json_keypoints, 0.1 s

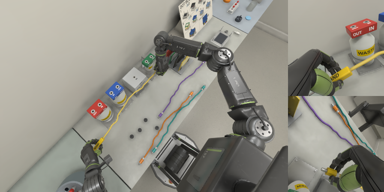R 551 -305 933, 36 24 -90, -93 11 -34, 12, tips 14 32 124, 24 59 126, 7 59 125, -10 43 56, -22 42 51. L 508 250 938, 19 -35 -92, -98 -6 -18, 14, tips 15 -32 124, 23 -61 125, 5 -61 125, -10 -42 57, -22 -41 52. Base. Camera 316 78 1670, 24 -25 -94, -76 -65 -2
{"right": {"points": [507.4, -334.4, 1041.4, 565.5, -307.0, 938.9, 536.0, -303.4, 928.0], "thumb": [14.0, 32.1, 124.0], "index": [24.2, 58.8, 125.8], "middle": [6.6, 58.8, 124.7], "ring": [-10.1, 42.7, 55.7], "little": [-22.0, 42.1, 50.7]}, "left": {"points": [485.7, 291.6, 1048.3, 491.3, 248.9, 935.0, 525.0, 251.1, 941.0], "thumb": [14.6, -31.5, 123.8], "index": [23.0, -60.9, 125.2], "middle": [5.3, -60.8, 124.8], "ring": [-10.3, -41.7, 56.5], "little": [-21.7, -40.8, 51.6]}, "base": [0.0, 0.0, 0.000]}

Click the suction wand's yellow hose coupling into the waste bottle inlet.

{"right": {"points": [515.1, -314.5, 1063.9, 577.1, -269.8, 970.9, 559.2, -266.2, 962.8], "thumb": [17.8, 51.0, 117.0], "index": [22.4, 47.5, 121.7], "middle": [5.5, 50.7, 120.5], "ring": [-10.1, 43.5, 55.8], "little": [-21.6, 42.2, 50.9]}, "left": {"points": [473.6, 327.7, 1074.4, 489.3, 271.4, 969.1, 508.9, 274.0, 972.6], "thumb": [17.4, -58.0, 113.8], "index": [21.2, -47.2, 119.9], "middle": [5.5, -48.7, 119.7], "ring": [-10.5, -41.9, 56.0], "little": [-21.6, -41.7, 50.8]}}
